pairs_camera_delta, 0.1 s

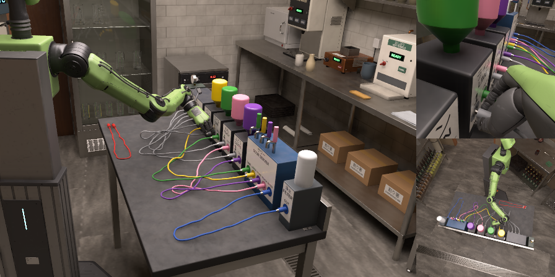R 12 -31 1877, 41 77 50, 41 33 -85, 5, tips 13 34 124, 16 63 126, 6 45 62, -10 43 56. Base. Camera 845, 4 -90 -42

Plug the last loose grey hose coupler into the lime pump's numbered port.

position x=-9 y=+1 z=-3 rotation rx=-0.2 ry=-1.2 rz=-2.1 grip=+5 thumb thumb_x=+0 thumb_y=-4 thumb_z=+0 index index_x=+0 index_y=+3 index_z=+0 middle middle_x=+0 middle_y=+0 middle_z=+1 ring ring_x=+0 ring_y=+0 ring_z=+0 | base forward=+0 left=+0 turn_left=+0.0
